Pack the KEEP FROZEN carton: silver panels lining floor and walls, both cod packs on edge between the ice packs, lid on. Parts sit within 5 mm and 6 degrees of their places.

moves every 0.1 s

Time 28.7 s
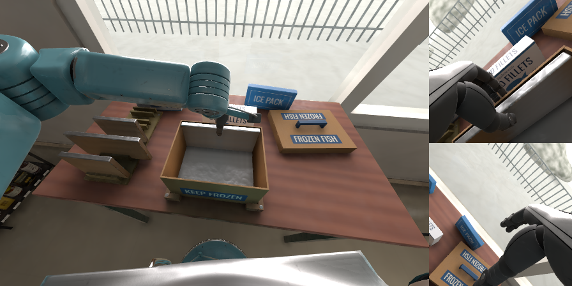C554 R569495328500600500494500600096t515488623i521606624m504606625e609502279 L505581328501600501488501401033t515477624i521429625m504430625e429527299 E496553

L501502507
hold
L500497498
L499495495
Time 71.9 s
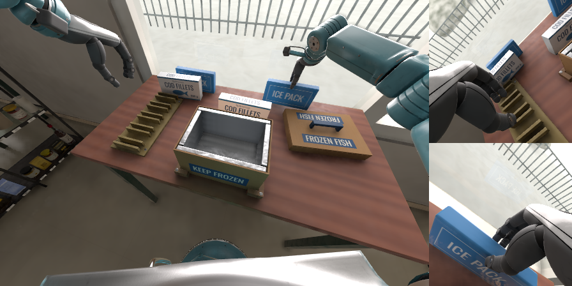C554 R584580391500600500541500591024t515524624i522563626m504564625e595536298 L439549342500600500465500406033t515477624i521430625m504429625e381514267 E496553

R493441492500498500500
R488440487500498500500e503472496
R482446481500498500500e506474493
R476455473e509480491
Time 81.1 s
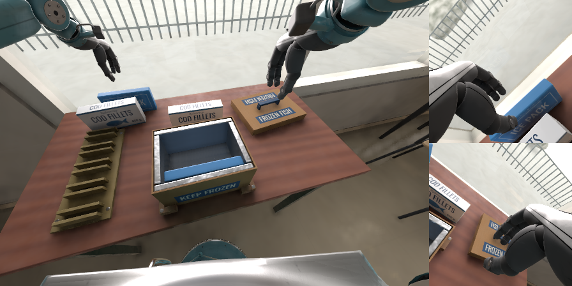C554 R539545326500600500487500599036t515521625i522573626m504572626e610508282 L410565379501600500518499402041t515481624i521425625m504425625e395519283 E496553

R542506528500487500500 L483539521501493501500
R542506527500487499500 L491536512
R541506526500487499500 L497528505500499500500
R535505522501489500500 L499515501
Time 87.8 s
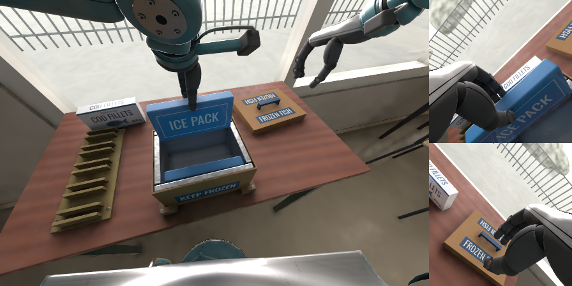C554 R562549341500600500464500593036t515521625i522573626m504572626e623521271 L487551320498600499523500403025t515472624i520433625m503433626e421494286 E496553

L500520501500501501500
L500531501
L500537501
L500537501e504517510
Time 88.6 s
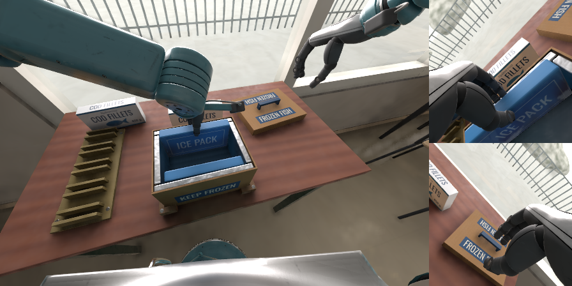C554 R562548341500600500464500593036t515521625i522573626m504572626e623521271 L487576321497600499523500403025t515473624i520433625m504433626e424506292 E496553

L500501502t500501500i500499500m500499500
Li500498500m500498500
Lt500500499i500497500m500497500
Lt500505500i500495500m500494500
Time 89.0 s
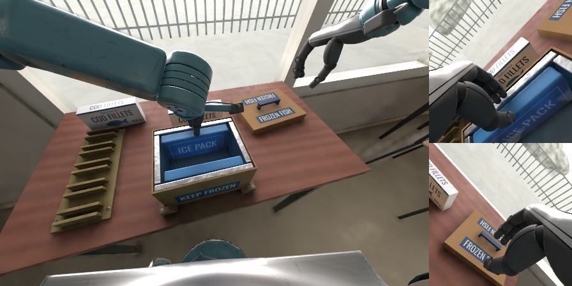C554 R562549341500600500464500593036t515521625i522573626m504572626e623521271 L487576322498600499523500403028t515474624i520431625m504431626e424506292 E496553

Lm500496500
R500500500 L500499499i500498501
L500490500t500508501i501494501m500494500
L500480502t500510500i501491500m500491499
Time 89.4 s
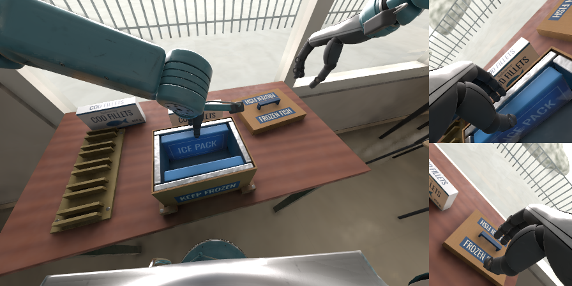C554 R562549341500600500464500593036t515521625i522573626m504572626e623521271 L487574322498600499523500403039t515480624i521426626m504426626e424505292 E496553

L498474514m501493500
L496476528500501499500i500496500
L495483542m500499500e496500499
L495492549500501499500e502505503
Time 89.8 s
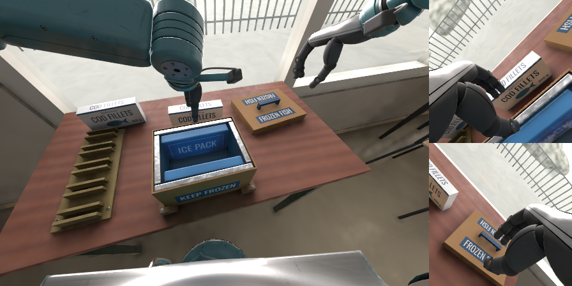C554 R562549341500600500464500593036t515521625i522573626m504572626e623521271 L486565332499600499522499402054t515488624i521418625m504419625e422503291 E496553

L495500552501501499500e505510506
L494508551
L495520545501501499500
L496531536
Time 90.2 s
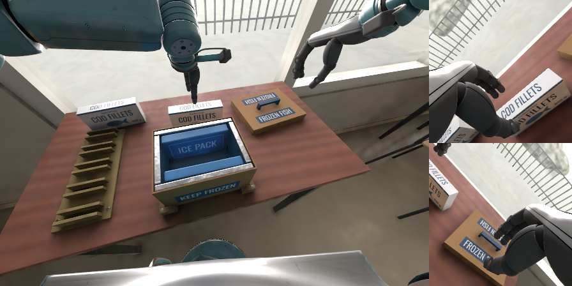C554 R562549341500600500464500593036t515521625i522573626m504572626e623521271 L484568353500600499521499402054t515488624i521418625m504419625e425510294 E496553

L498534522
L499528509
L500516501
hold
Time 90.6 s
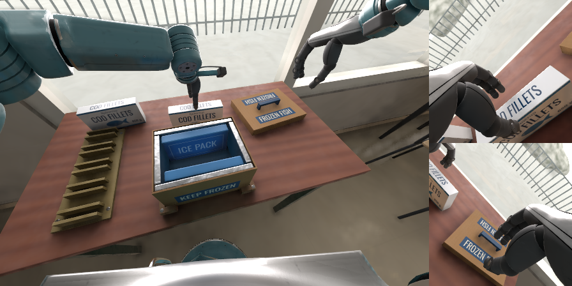C554 R562549341500600500464500593036t515521625i522573626m504572626e623521271 L483579359500600499520499402054t515488624i521418625m504419625e426517297 E496553

L500501500
hold
L500502500
L500507500
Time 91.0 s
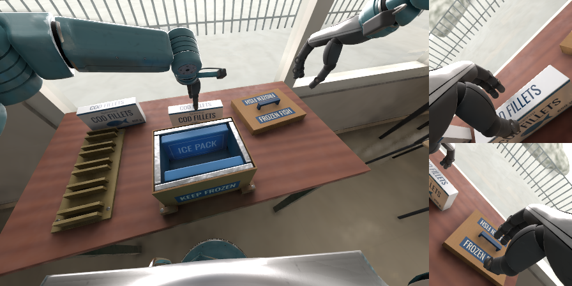C554 R562549341500600500464500593036t515521625i522573626m504572626e623521271 L483580359500600500520500402054t515488624i521418625m504419625e426517297 E496553

L501513501e503502501
L501516501e503506502
L500515500e501507502
L499510500
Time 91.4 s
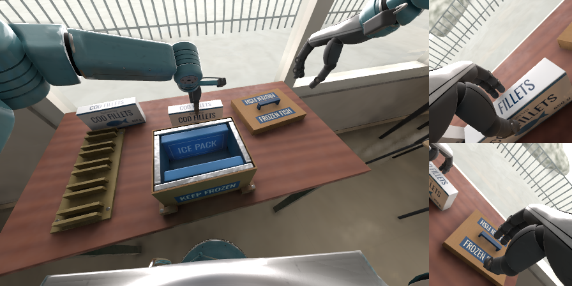C554 R562549341500600500464500593036t515521625i522573626m504572626e623521271 L483586359500600500520500402054t515488624i521418625m504419625e427519297 E496553

hold
hold
Lt500496500i500503500m500503500
Lt500494500i500505500m500505500
Li500505500m500505500
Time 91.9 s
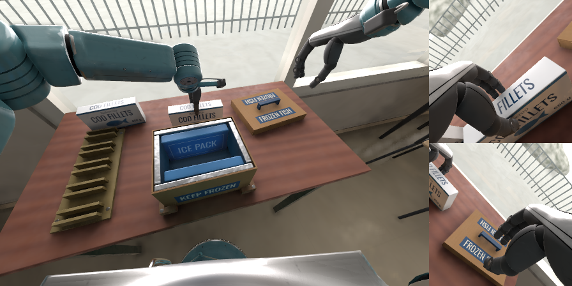C554 R562548341500600500464500593036t515521625i522573626m504572626e623521271 L483586359500600500520500402049t515485624i521421626m504422625e427520298 E496553

Lt500496500i500505500m500505500
Lt500496500i500505500m500505500
Lt500501500i500505500m500505500
Li500506500m501500500
Lt501489499i500507499m500503499
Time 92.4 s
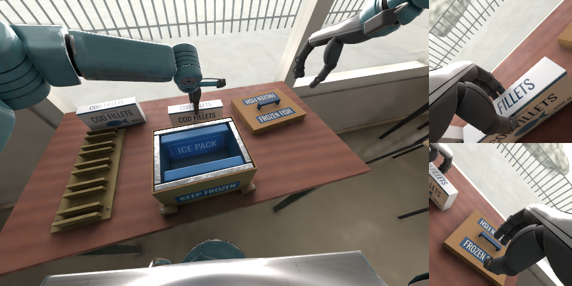C554 R562549341500600500464500593036t515521625i522573626m504572626e623521271 L483586359500600500520500402042t515483624i521427626m504427625e427520298 E496553

Lt502477495i499513496m500507497
Lt503468491i499520494m500510497
hold
Lt503470491i499521494m500512497
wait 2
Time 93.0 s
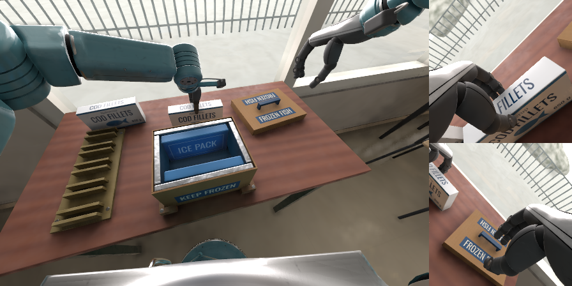C554 R562549341500600500464500593036t515521625i522573626m504572626e623521271 L483586359500600500520500402037t515480624i521428625m504428625e427520298 E496553

hold
L500488499
L500474499
L501456498501499500500
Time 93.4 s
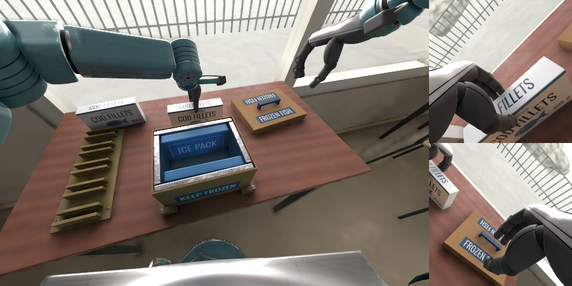C554 R562549341500600500464500593036t515521625i522573626m504572626e623521271 L483582359500600499520499402037t515480624i520428625m503428625e427518297 E496553

L502443494e500471492
Re500497499 L502440489500499500500e499469489
L502444483500499500500t501469491e496471488
L503452473500499500500e494473487
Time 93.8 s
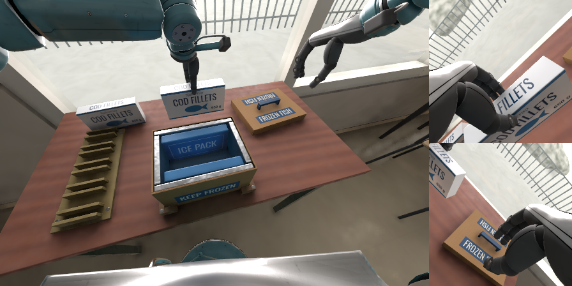C554 R562549341500600500464500593036t515521625i522573626m504572626e623520271 L484560355500600500522500402037t515480624i520428625m503428625e425507293 E496553

L505459464500499500500e494474486
L507471456500499500500e493477486
L507482451500499500500e494480487
L507491447499498500500e495484489
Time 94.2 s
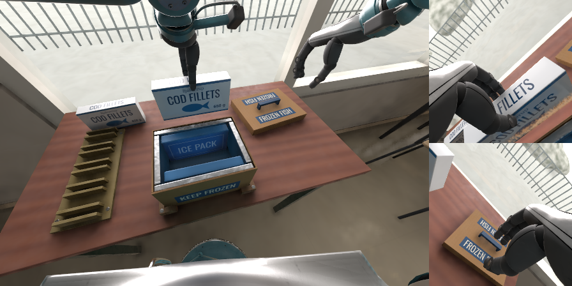C554 R562549341500600500464500593036t515521625i522573626m504572626e623520271 L486548337500600501523500403037t514480624i520429625m503428625e422497287 E496553

L507496447e498486490
L507499452e501488492
L506500459e503490494
L504502468500499500500e504493496
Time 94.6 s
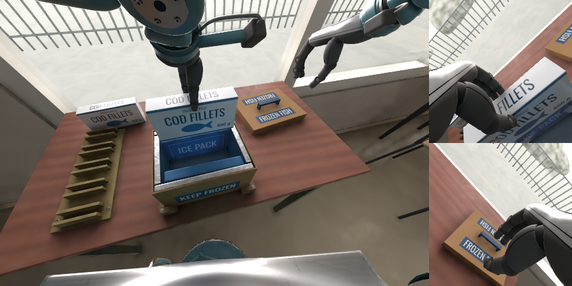C554 R562549341499600500464500593036t515521625i522573626m504572626e623520271 L489548317500600500524500403037t514480624i520429625m503428625e422492284 E496553

L503503477e504495497
L502502488e502498499
Le501499500
hold
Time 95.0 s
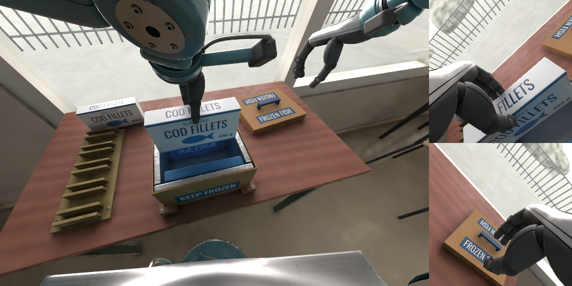C554 R562549341500600500464500593036t515521625i522573626m504572626e623520271 L489550311500600500525500403037t514480624i520429625m503428625e423491284 E496553

hold
L500501501498501500500
L500504501
L500512501
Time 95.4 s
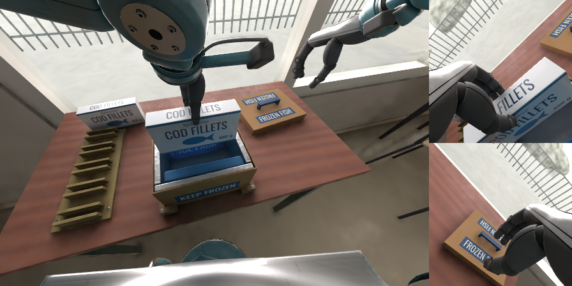C554 R562549341500600500464500593036t515521625i522573626m504572626e623520271 L489551311500600498524499403037t514480624i520429625m503428625e423492284 E496553

L500521501
L500532501
L499539501e506516511
L499539501e506515510
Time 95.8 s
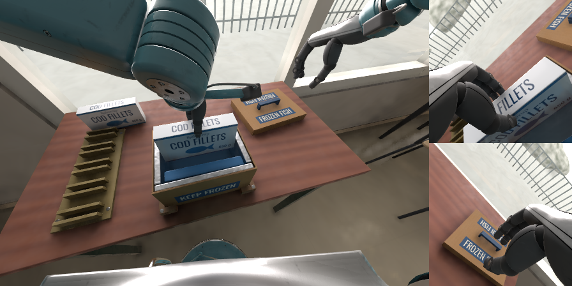C554 R562549341500600500464500593036t515521625i522573626m504572626e623520271 L489565312500600498524499403037t514480624i520429625m503428625e424498288 E496553

L500534501e505516510
L500525501e505514508
L499518501t501476494i500516496m501509497e502509505
L499508501t500492499i500505499m500503499e500504502
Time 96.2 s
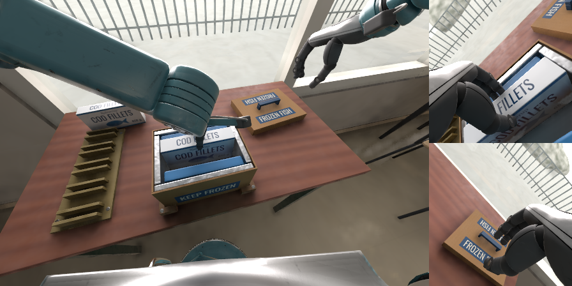C554 R562549341500600500464500593036t515521625i522573626m504572626e623520271 L489577312500600499524499403037t514480624i521429625m504428625e427504292 E496553

L499501502t500501500i500499500m500499500
Li500498500m500498500
Lt500500499i500497500m500497500
L500501500t500502499i500496500m500496500
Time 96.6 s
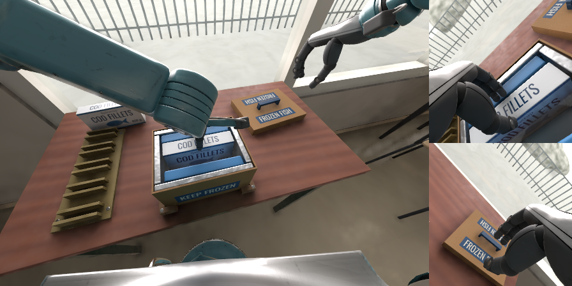C554 R562549341500600500464500593036t515521625i522573626m504572626e623520271 L489578313500600499524499403040t514482624i521428625m504427625e426504292 E496553

Lt500506500i500492500m500493500
L500501500499500500500t501504500i500492500m500493500
L500499500t501501500i500492500m500494500
L500490500t501502500i501492500m501493500
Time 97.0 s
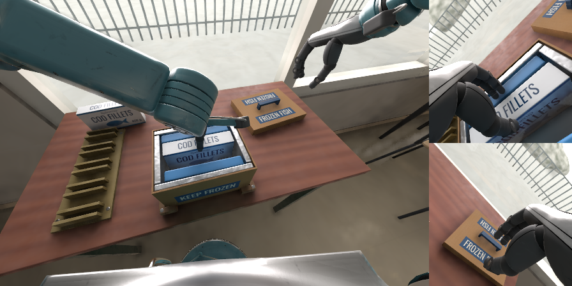C554 R562549341500600500464500593036t515521625i522573626m504572626e623520271 L489577313500600498524498403052t515486624i521420625m504420625e426504292 E496553

L497480501i501495500m501496500
L484476508500499500500i500501500m500500501
L469479516m500502500
L458486522500499500500m500502500e460497483
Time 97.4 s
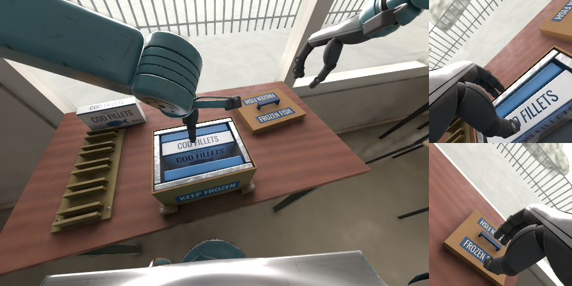C554 R562549341499600500464500593036t515521625i522573626m504572626e623520271 L483569316500600498525498403056t515488624i521417625m504417625e418501289 E496553

L453492524
L452495525501499500500m500501500
L451497526501498500500
L451499526
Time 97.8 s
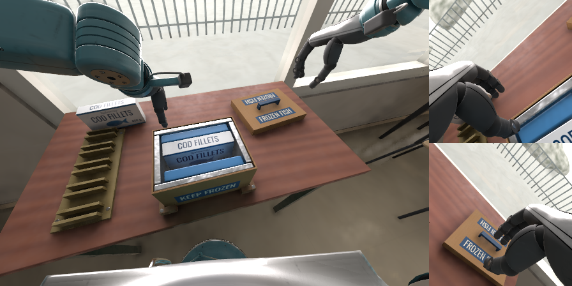C554 R562549341499600500464500593036t515521625i522573626m504572626e623520271 L463566327501600499527499404055t515488624i521418625m504418625e400504281 E496553

L451499526500499501500e470510481
L451499525500498501500e475509482
L451499525501498500500e478510483
L451501525e480511484
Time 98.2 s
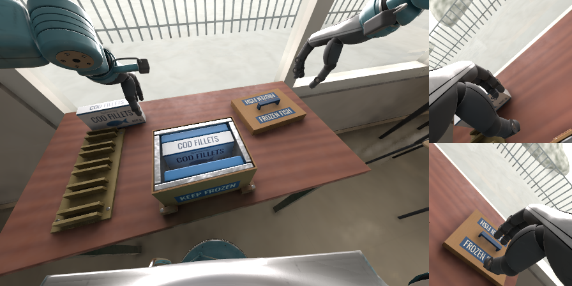C554 R562549341499600500464500593036t515521625i522573626m504572626e623520271 L442566338500600499529499404055t515488624i521418625m504419625e388509273 E496553

L451502526501499500500
L452503525
L452504525501498501500
L452505525
